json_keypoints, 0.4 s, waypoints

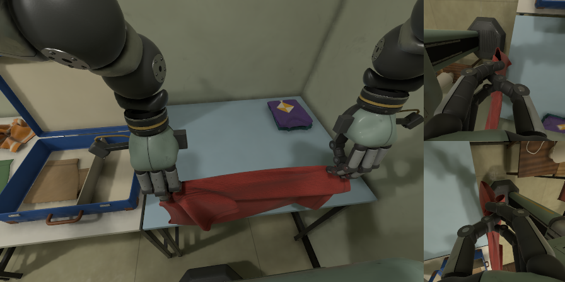R 311 -318 1089, -21 1 -98, -98 0 21, 0, tips 0 2 140, 23 -6 141, 0 12 149, -23 -3 143. L 311 61 1089, -20 1 -98, 98 0 -20, 0, tips 0 -4 141, 23 8 141, 0 -13 150, -23 7 141. Base. Head -7 49. Camera 131 -11 1426, 65 -8 -75, -12 -99 0
{"right": {"points": [336.6, -319.3, 1206.1, 320.7, -318.4, 1086.8, 301.2, -318.4, 1091.0], "thumb": [0.0, 2.3, 140.2], "index": [23.0, -6.4, 141.5], "middle": [0.0, 11.5, 148.6], "ring": [-23.0, -2.8, 142.5]}, "left": {"points": [334.9, 60.5, 1206.3, 320.6, 61.1, 1086.8, 301.0, 61.2, 1090.8], "thumb": [0.0, -4.3, 140.5], "index": [23.0, 7.9, 141.3], "middle": [0.0, -12.6, 149.6], "ring": [-23.0, 7.1, 141.5]}, "base": [0.0, 0.0, 0.000], "head": [-0.120, 0.851]}

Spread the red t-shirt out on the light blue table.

{"right": {"points": [335.4, -319.4, 1170.7, 318.2, -318.4, 1051.5, 298.7, -318.4, 1056.0], "thumb": [0.0, 14.2, 132.5], "index": [23.0, -5.7, 141.5], "middle": [0.0, -7.2, 140.3], "ring": [-23.0, -6.4, 140.6]}, "left": {"points": [334.3, 61.5, 1171.1, 318.6, 61.3, 1051.7, 299.1, 61.4, 1055.9], "thumb": [0.0, -17.2, 131.5], "index": [23.0, 7.5, 141.2], "middle": [0.0, 9.6, 140.3], "ring": [-23.0, 8.3, 140.9]}, "base": [0.0, 0.1, 0.000], "head": [-0.119, 0.849]}
